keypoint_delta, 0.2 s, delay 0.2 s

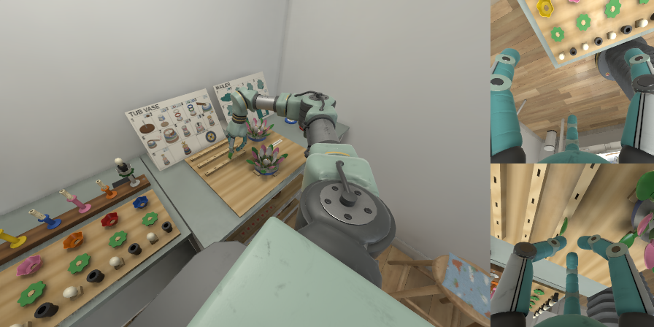R -52 502 609, -17 98 -4, 65 8 -76, 19, tips 0 -18 147, 15 9 146, -15 8 147. L -620 274 -7, 0 100 0, 63 0 78, 142, tips 0 82 147, 71 -41 147, -71 -41 147. Base. Head -51 45. Camera 614, 0 70 71, 100 0 0

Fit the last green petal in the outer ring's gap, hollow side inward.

R483511513501500497509499491t500500499i499499499m500500500 L500500499501499500501499500 B500500500
